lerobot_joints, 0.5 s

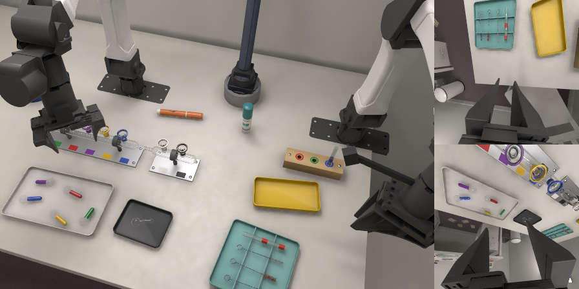R joints 2 -7 107 58 78 -37, 355 -277 142, 35 23 -91, -66 75 -7, 75. L joints -17 2 101 66 71 58, 373 299 147, 25 -26 -93, -92 24 -32, 28. Camera 715 130 776, -56 -16 -81, -27 96 0
{"right_j1.pos": 2.5, "right_j2.pos": -7.3, "right_j3.pos": 107.4, "right_j4.pos": 58.4, "right_j5.pos": 77.6, "right_j6.pos": -37.5, "right_grip.pos": 100, "left_j1.pos": -16.7, "left_j2.pos": 2.3, "left_j3.pos": 101.2, "left_j4.pos": 66.3, "left_j5.pos": 71.0, "left_j6.pos": 58.4, "left_grip.pos": 37}

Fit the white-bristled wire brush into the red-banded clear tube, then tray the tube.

{"right_j1.pos": 12.2, "right_j2.pos": -2.1, "right_j3.pos": 100.0, "right_j4.pos": 61.0, "right_j5.pos": 73.7, "right_j6.pos": -40.3, "right_grip.pos": 100, "left_j1.pos": -2.8, "left_j2.pos": 12.1, "left_j3.pos": 87.8, "left_j4.pos": 71.4, "left_j5.pos": 74.5, "left_j6.pos": 18.7, "left_grip.pos": 37}
